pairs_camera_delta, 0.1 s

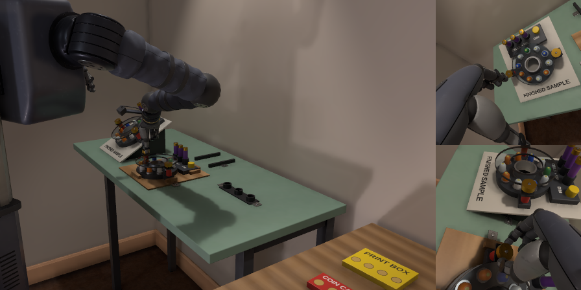R -268 16 1521, -1 96 28, -30 -28 91, 10, tips 14 30 124, 15 65 125, 7 44 67, -10 40 59, -21 40 54. L -521 -203 1534, -1 96 29, -66 22 -72, 96, tips 15 12 123, 21 -106 124, 4 -106 125, -13 -107 122, -28 -104 102. Base. Camera 526, 1 -96 -29

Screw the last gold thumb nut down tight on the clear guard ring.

R: position x=+1 y=+0 z=+0 rotation rx=-0.3 ry=+21.7 rz=+6.2 grip=-10 thumb thumb_x=+4 thumb_y=+16 thumb_z=-5 index index_x=+3 index_y=-20 index_z=-7 middle middle_x=+0 middle_y=+0 middle_z=-2 ring ring_x=+0 ring_y=+1 ring_z=-1 little little_x=+0 little_y=+1 little_z=-2 | L: position x=+0 y=+0 z=-1 rotation rx=+0.1 ry=+0.0 rz=+0.0 | base forward=+0 left=+0 turn_left=+0.0
